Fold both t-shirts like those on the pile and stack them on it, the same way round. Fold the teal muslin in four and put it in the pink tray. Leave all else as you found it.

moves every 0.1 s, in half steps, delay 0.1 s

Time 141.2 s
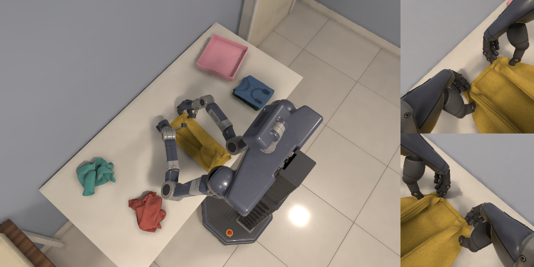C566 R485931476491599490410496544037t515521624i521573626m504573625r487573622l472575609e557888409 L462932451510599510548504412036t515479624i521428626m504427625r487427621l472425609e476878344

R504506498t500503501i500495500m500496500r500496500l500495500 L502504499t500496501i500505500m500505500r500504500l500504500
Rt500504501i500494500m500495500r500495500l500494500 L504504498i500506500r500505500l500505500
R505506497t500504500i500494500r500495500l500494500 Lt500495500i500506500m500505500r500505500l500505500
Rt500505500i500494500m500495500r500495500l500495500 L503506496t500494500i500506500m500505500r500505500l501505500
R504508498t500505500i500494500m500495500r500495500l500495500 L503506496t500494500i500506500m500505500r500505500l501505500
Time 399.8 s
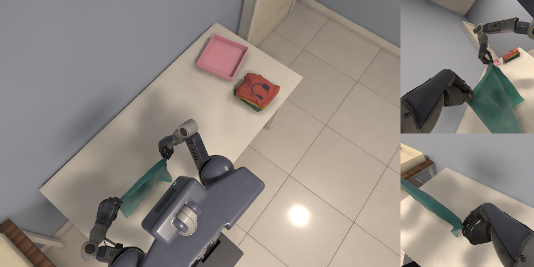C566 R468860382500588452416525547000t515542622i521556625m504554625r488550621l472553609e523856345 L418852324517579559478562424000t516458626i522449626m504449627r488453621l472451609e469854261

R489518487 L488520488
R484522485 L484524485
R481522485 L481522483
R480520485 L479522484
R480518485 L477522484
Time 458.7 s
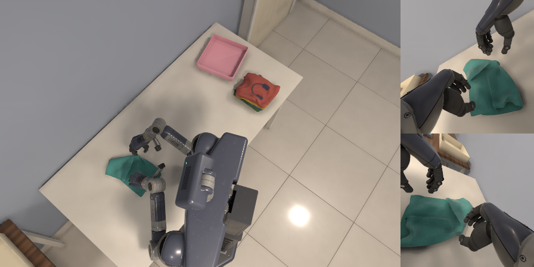C566 R427907405495600492404493472032t515523624i521570625m504570626r487570622l472572609e513895389 L430907365495600508589508455031t515476625i521430625m504430625r488429622l472427609e461893278

R517482485503514501500 L466480457496536502500
R517482485503516501500 L462482454498536501500
R517484485503516501500 L461486452499534503500
R517488485503516501500 L462488449497534504500e500498478
R518490487504516500500 L460488448496534502500
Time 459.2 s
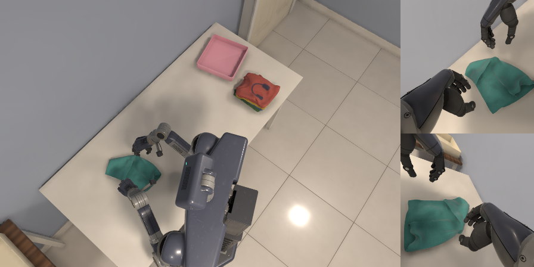C566 R432902402493600496401493486032t515523624i521570625m504570626r487570622l472572609e515896380 L419902353496600508569508428031t515476625i521430625m504430625r488429622l472427609e467895270

R515492486504516498500 L457490448496534502500
R515494486502514499500 L458494449498534501500
R514496489503512501500 L467498458498528501500
R510496493503508501500 L477498471499518503500
R506498495 L489498483
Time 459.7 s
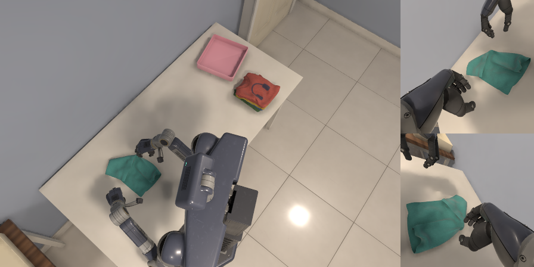C566 R436900399493600500400493501032t515523624i521570625m504570626r487570622l472572609e518896370 L408900340497600507544507410031t515476625i521430625m504430625r488429622l472427609e462893265

L499498494500502500500
hold
hold
hold
hold
R499502485t500502500i500499500m500499500r500498500l500498500 L498500496500502500500
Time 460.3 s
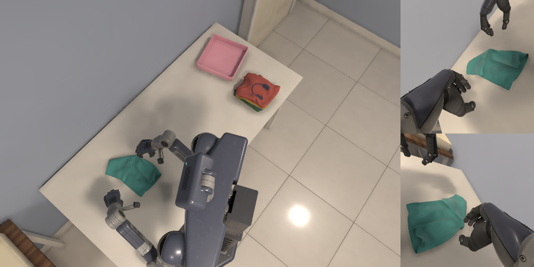C566 R436900398493600500400493502032t515523624i521570625m504570626r487570622l472572609e518896368 L406900338497600507541507409031t515476625i521430625m504430625r488429622l472427609e462893264

R495506467t500506499i500496499m500498499 L497498493
R492512451500498500500t500501500i500499500m500499500 L494496487500502500500
R491516440500496500500t500505499i500497499m500498499 L490496485500502500500
R489520436500496500500t500499500i500501500m500499500 L489496483500502500500
R489526436500496500500t500505499i500497499m500498499 L489496483500502500500
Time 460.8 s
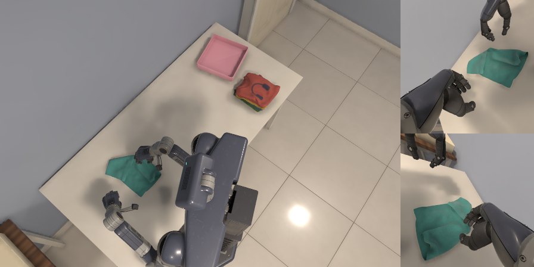C566 R434903388493600500400493500027t515527624i521568625m504568625r487568622l472571609e521895363 L405900336497600507539507408031t515476625i521430625m504430625r488429622l472427609e461892263

R490530438499496498500t501509498i500495499m500498499e517492467 L489496481500502500500
R492530442t501511497m500497499 L488496479500504500500
R491532444500496500500t499495502i500503501m500502501 L487498477
R490536443 L486498476500504500500
R491538444500496500500 L486498476
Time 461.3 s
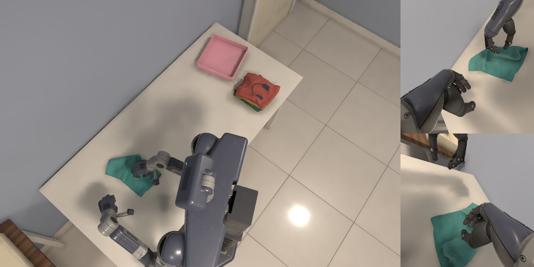C566 R431911372495600500400495497015t516535622i521564624m504565624r487568622l472571610e526893355 L401899330498600507537507407031t515476625i521430625m504430625r488429622l472427609e459892262

R493542448 L488498475500504500500
R491546453501498497500 L487500473498504501500
R493546457 L485500474498504501500
R494538470500498500500 L489498481
R497528479 L493498486500502500500
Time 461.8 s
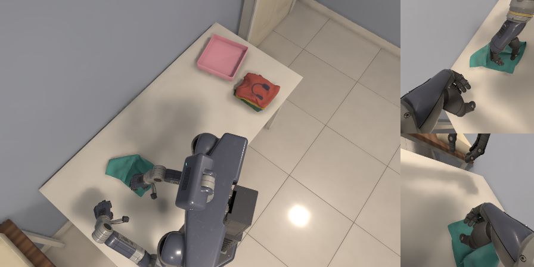C566 R428923358497600500400497494027t515527625i521568625m504568625r487568622l472571610e530892352 L396899323498600506533507406031t515476625i521430625m504430625r488429622l472427609e457891260

R500514491
hold
L503498501
hold
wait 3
R504500503 L504498503
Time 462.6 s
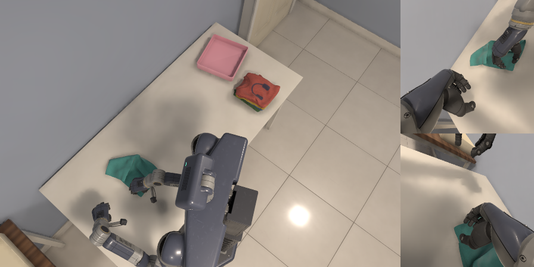C566 R427927355496600500400496494027t515527625i521568625m504568625r487568622l472571610e531891351 L395899321498600506532507406031t515476625i521430625m504430625r488429622l472427609e457890259

hold
hold
hold
R500506500
R500512500
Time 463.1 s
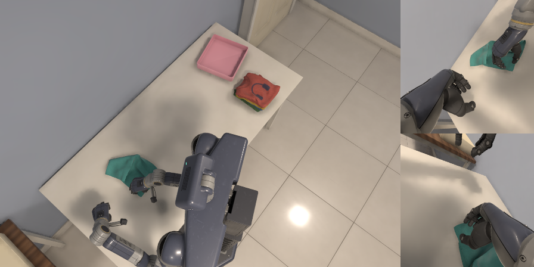C566 R427927356496600500400496494027t515527625i521568625m504568625r487568622l472571610e531891351 L395899321498600506532507406031t515476625i521430625m504430625r488429622l472427609e457890259

R501516502
R503516501
R502516499e499498494
R500514500e497498495
R500510500500500500500
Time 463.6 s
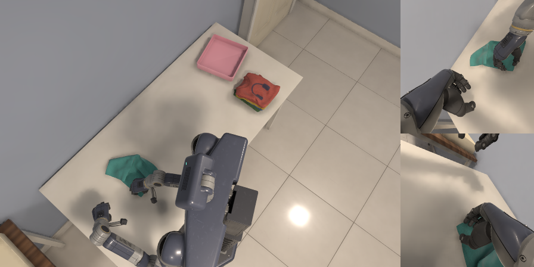C566 R427932356496600500400496494027t515526625i521568625m504568625r487568622l472571610e531891350 L395899321498600506532507406031t515476625i521430625m504430625r488429622l472427609e457890259

R503508501t501500500
hold
Rt501499500
Rt501504500i500497500m500496500r500495500l500495500
Ri500496500m500495500r500494500
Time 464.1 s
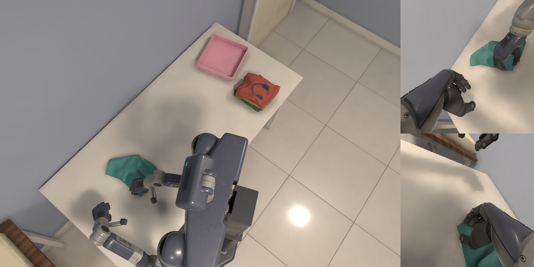C566 R427932356497600500400497494027t515526624i521568625m504568625r487568622l472570610e531891350 L395899321498600506532507406031t515476625i521430625m504430625r488429622l472427609e457890259

Rt500504500m500495500r500494500l500494500
Rt500504500i500496500m500495500r500494500l500494500
Rt500504500i500496500m500495500r500494500l500494500
Ri500496500m500495500r500494500l501494500
Rt501504500i500496500m500495500r500494500l501494500
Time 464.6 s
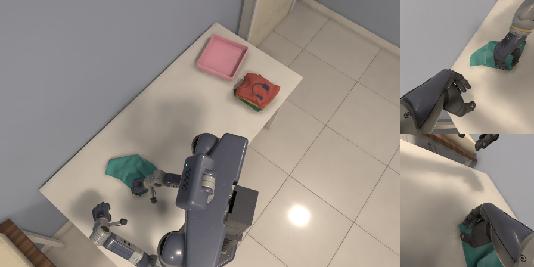C566 R427932356497600500400497494014t514532624i521561625m504559625r487558622l472560610e531891350 L395899321498600506532507406031t515476625i521430625m504430625r488429622l472427609e457890259

Rt501504500i500496500m500495500r500494500l500494500
Rt500504500i500496500m500495500r500494499l500494500
Rt500504500i500496500m500495500r500494499l500494500
Rt500504500i500495500m500495500l500495499
Rt501504500i500495500m500495500
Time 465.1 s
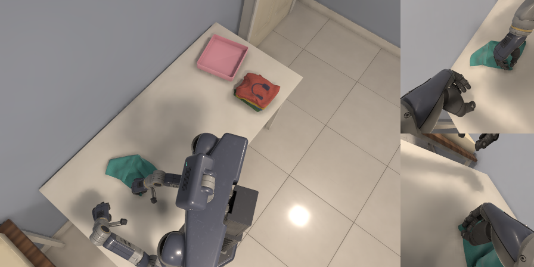C566 R427932356496600500400496494002t514537624i521556625m504552626r487549621l472551610e531891350 L395899321498600506532507406031t515476625i521430625m504430625r488429622l472427609e457890259

Rt501505500i500495500m500495500
Rt500501500i500495499
Ri500494499m500499499
Rt501508498i500497499m501496498
Rt501514495i499495498m501495497
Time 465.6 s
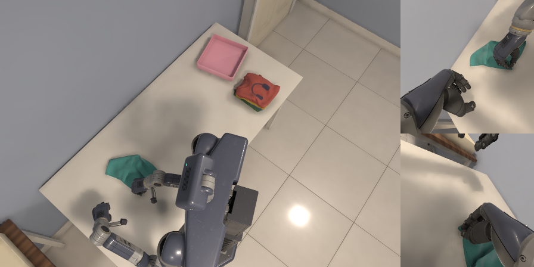C566 R427932356496600500400496494000t515537625i521549625m504549626r487547621l472549609e531891350 L395899321498600506532507406031t515476625i521430625m504430625r488429622l472427609e457890259

Rt502518494i499494497m501494497
hold
hold
hold
hold
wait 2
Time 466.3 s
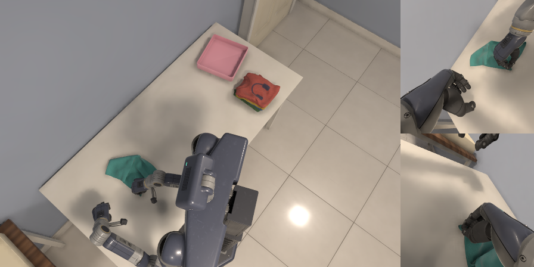C566 R427932356496600500400496494000t515542624i521550625m505546624r487547621l472549609e531891350 L395899321498600506532507406031t515476625i521430625m504430625r488429622l472427609e457890259

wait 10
R504494503
R506480504
R509464509
R511452514500504500500
R513450518501510502500
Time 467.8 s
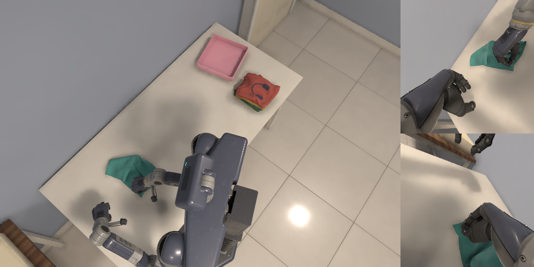C566 R428927357496600500400496494000t515543623i521551625m505546624r487547621l472549609e531891350 L395899321498600506532507406031t515476625i521430625m504430625r488429622l472427609e457890259

R517452521500516504500
R520456524499516503500
R519460526499516503500m500501499r500503500l500504500e510498502
R516470523501514502500e508500507
R512480516501508502500
